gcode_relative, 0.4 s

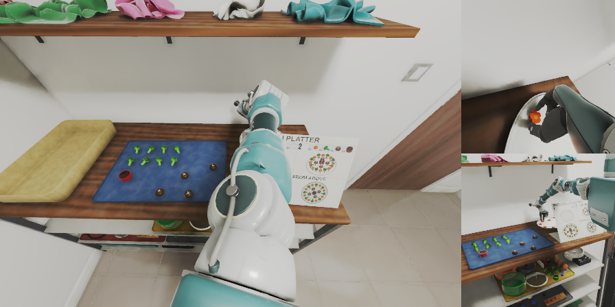R 102 -849 25, -1 -1 -100, -66 -75 1, 16, tips 16 26 124, 15 69 126, 6 44 66, -10 42 58, -22 41 53. Base. Head -76 48. Camera 70 -85 640, 16 -65 -75, -97 -24 0

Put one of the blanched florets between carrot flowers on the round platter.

G91 G1 X5.9 Y5.8 Z26.9 A0.0 B-0.2 C-0.2 S24.5
M100 (thumb) -0.1 -5.5 0.0
M100 (index) 0.1 5.6 0.0
M100 (middle) 0.1 -1.0 5.1
M100 (ring) 0.0 -2.5 4.1
M100 (little) 0.8 -2.0 3.5
